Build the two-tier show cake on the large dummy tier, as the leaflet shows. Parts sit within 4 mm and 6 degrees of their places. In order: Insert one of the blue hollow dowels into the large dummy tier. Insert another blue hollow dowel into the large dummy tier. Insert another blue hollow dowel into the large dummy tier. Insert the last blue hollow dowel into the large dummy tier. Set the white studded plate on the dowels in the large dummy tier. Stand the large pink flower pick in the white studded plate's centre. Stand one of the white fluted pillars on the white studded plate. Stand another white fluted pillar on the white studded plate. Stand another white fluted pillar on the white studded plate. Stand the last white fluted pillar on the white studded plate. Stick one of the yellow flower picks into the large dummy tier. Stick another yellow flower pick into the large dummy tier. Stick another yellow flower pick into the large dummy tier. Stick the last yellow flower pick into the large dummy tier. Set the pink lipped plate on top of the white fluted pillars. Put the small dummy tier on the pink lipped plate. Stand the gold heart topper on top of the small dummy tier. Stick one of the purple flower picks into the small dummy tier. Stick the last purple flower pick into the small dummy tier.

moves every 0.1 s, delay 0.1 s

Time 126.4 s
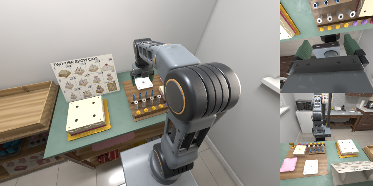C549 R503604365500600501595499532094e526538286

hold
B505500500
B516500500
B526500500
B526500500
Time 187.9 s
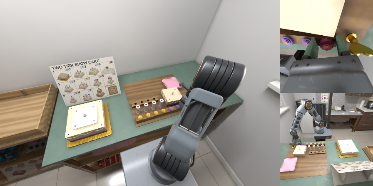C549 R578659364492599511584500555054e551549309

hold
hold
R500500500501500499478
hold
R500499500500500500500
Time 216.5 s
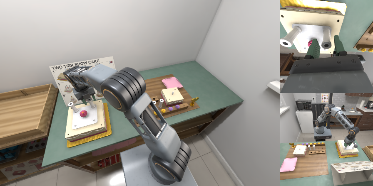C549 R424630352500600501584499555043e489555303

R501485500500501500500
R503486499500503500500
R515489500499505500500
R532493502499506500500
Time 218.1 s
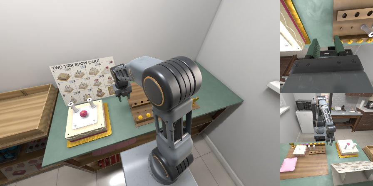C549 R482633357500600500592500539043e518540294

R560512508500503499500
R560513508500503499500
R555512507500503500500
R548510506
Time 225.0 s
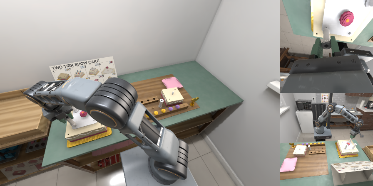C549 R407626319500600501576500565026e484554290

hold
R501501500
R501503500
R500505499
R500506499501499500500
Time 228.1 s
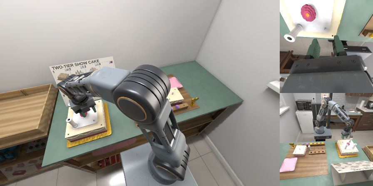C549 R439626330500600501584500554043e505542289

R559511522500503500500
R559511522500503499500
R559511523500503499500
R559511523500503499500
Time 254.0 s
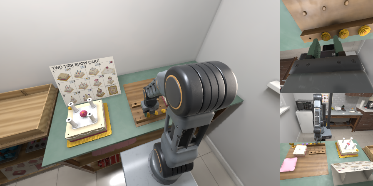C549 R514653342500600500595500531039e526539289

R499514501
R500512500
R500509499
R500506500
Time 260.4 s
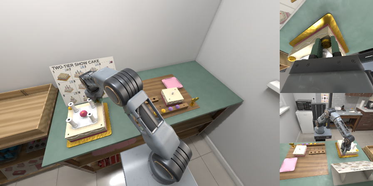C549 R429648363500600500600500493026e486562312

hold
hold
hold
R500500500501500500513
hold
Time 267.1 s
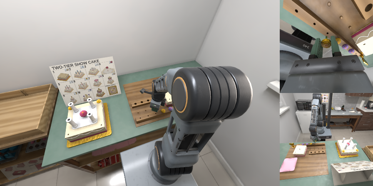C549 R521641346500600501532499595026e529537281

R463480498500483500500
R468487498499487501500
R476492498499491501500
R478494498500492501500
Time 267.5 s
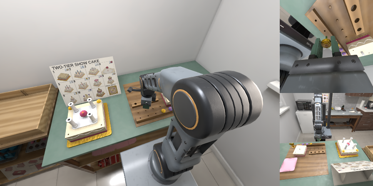C549 R507634345500600500512500599026e528537278

R475494497500490500500
R464491495500488500500
R451487493500485501500
R443485489500483501500
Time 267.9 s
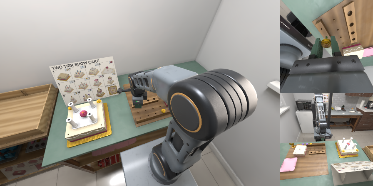C549 R492630343500600501494499600026e527537279

R440484485500483501500
R440483483499485501500
R440484481499487500500
R440484479500488500500
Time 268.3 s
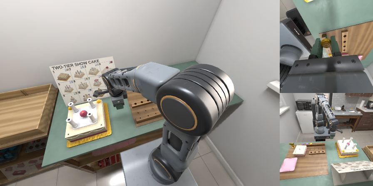C549 R465623336501600501471500596026e520538282

R441484478500489501500
R444485477499490501500
R446486477499491501500
R451487478500493501500
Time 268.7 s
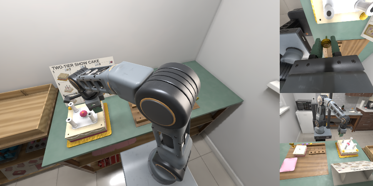C549 R441616326500600501456500590026e510540285

R459488481500495501500
R468491485499496500500
R477494489499497500500
R480495490500498501500
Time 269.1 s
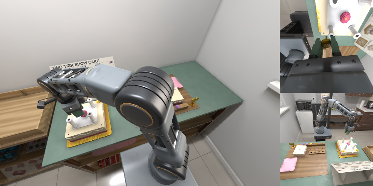C549 R426612318500600500450500587026e501543286

R478494489500498501500
R469497485500496500500
R456500479500494500500
R453511477500493500500
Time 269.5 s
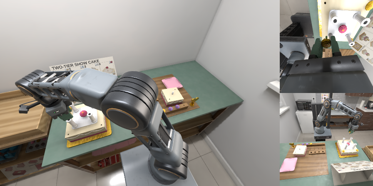C549 R412610312500600500445500584026e491548286

R459527480500493500500
R472540488500493501500
R487546495500495501500
R498544500500496501500
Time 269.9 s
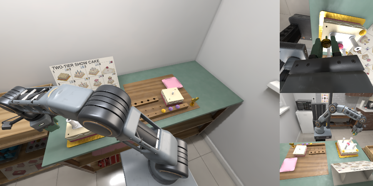C549 R399628306500600501437500578026e479557286

R503537503
R504526503500499501500
R504516502500499500500
R503508501
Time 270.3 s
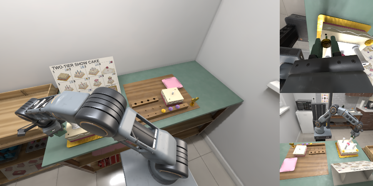C549 R400638306500600500435500576026e477559287

hold
hold
hold
R501501500
R501504501
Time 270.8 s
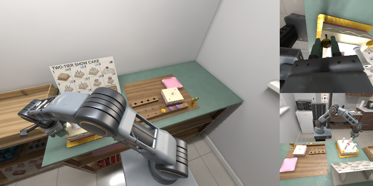C549 R401639307500600501435500576026e477559287

R502505501499500501500
R502505501
R502505500
R501506500500499500500
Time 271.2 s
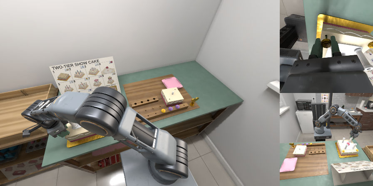C549 R401641307499600500435500576026e477559287

R500505500
R500505500
R500506500
R500506500
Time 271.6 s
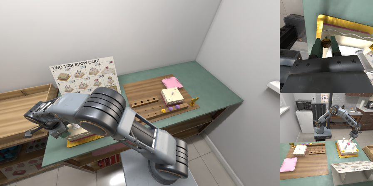C549 R401644307499600500435500576026e476559287

R500505501
R501505500
R501505500
R500506500
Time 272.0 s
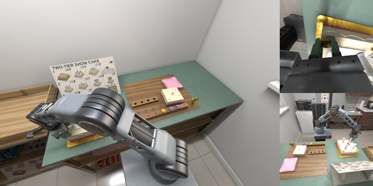C549 R401646307499600500435500576026e476560287

R500506500
R500505500
R500504500
hold
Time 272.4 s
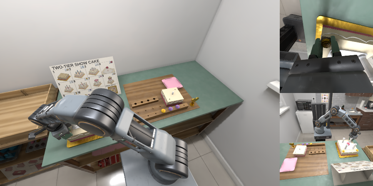C549 R401648307499600500435500576026e475561288

hold
R500500500500500500513
hold
hold
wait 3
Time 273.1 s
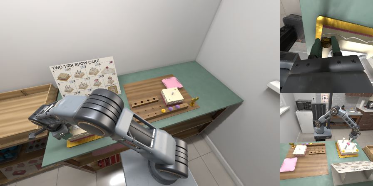C549 R401648307499600500435500576039e475561288

R500499500
R500492500
R500481500
R501464499500501500500
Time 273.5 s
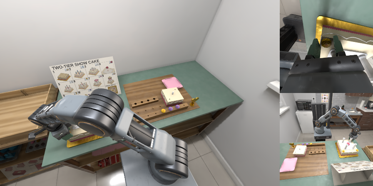C549 R401646307499600500435500576039e476560287

R502449498500502500500
R507440499500503501500
R514439501500505502500
R525444505499508502500
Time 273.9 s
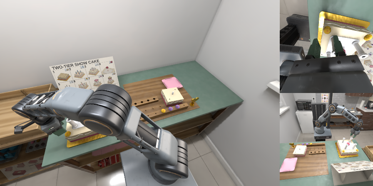C549 R404623306498600500438499578039e486551285

R537453508499510503500
R548469513499513504500
R556484517499515504500
R559498519499515504500
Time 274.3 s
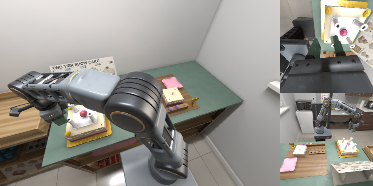C549 R421606311492600499452496588039e506541282

R560508519500515504500
R559516520500515503500
R558520520499515503500
R557522520499515504500
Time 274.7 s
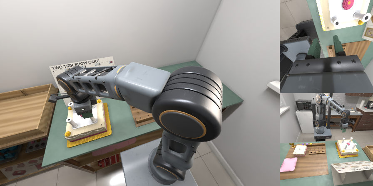C549 R447610319485599501473495596039e526537276

R558522520500514504500
R558523520500514503500
R558523520500514503500
R558522520500514504500
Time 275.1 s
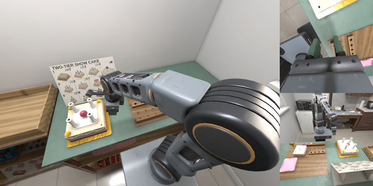C549 R472619328479598504495495600039e535537267

R558522521500514504500
R557523521500514503500
R557523521500514503500
R557523521500513503500
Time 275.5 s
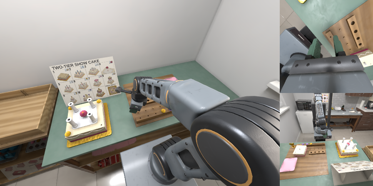C549 R500630338473596508518496598039e532538264

R555522520500513503500
R549520518499511502500
R542518516500509501500
R533515513500507501500
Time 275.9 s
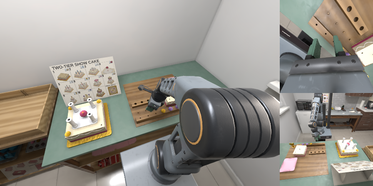C549 R521638346471595512534499594039e530537275

R525511510500505501500
R521510509500504500500
R519511508500503500500
R520513508500504500500
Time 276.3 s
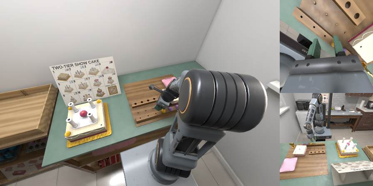C549 R530642349470594514539499592039e532538283

R521515507500505501500
R515514505500504501500
R508511502500503500500
hold
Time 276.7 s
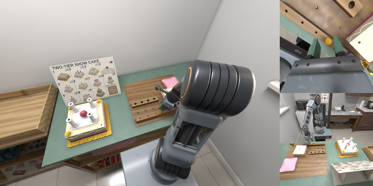C549 R537648352469594515545500589039e535539290

R501502499
hold
hold
R500507499
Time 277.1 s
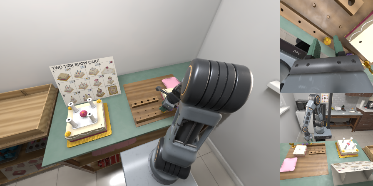C549 R538649352470594515545500589039e535539291

R500515498500499500500
R500517499
R500516499
R500512500
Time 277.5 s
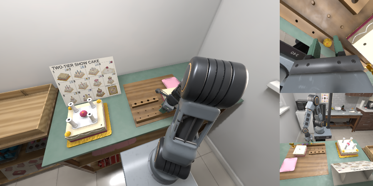C549 R538655351470594515545500590039e537541296

R500507500
R500503500
hold
hold
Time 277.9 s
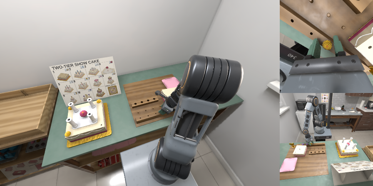C549 R538658351470594515545500589039e538541298

R500500500500500500481
hold
hold
hold
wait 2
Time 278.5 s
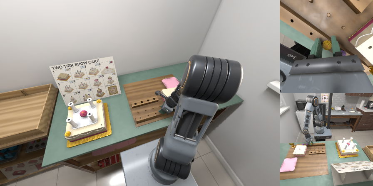C549 R538658351470594515545500589027e538541298

R500498500
R500492500500500500493
R500485500500500500504
R500480500
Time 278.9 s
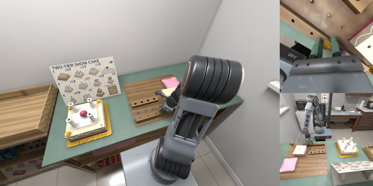C549 R538655351470594515545500589026e537540295

R500478500
R499478500
R498476500
R491465498500501500500
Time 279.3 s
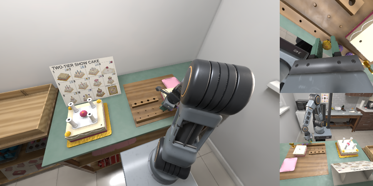C549 R537646351470594515545500589026e534538286

R483456495
R472461492500501501500
R466474490500501501500
R467487490500501501500
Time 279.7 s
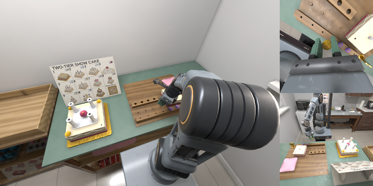C549 R528629349470594516547499588026e529537269

R472495491
R477500494499501501500
R478502494
R468503490500501500500
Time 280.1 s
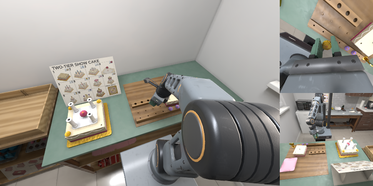C549 R517627345470594516548500588026e529538264

R455503486500502500500
R446504484500502500500
R441505482500502501500
R439505481500502501500
